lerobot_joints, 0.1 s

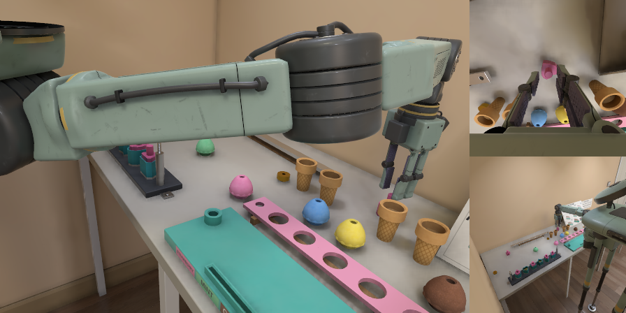R joints 52 102 -95 69 -77 90 30, 825 -185 71, 1 1 -100, -22 -97 -1, 32. Torso joints 618. Base. Camera 214 -455 370, 55 73 -41, 81 -58 6
{"j1.pos": 52.3, "j2.pos": 102.1, "j3.pos": -94.6, "j4.pos": 69.5, "j5.pos": -76.8, "j6.pos": 89.6, "j7.pos": 29.5, "grip.pos": 27, "t1.pos": 617.9, "forward.pos": 0.0, "left.pos": 0.0, "turn_left.pos": 0.0}

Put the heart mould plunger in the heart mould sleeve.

{"j1.pos": 52.4, "j2.pos": 101.1, "j3.pos": -95.3, "j4.pos": 70.1, "j5.pos": -77.5, "j6.pos": 88.5, "j7.pos": 29.9, "grip.pos": 27, "t1.pos": 617.9, "forward.pos": 0.0, "left.pos": 0.1, "turn_left.pos": 0.0}
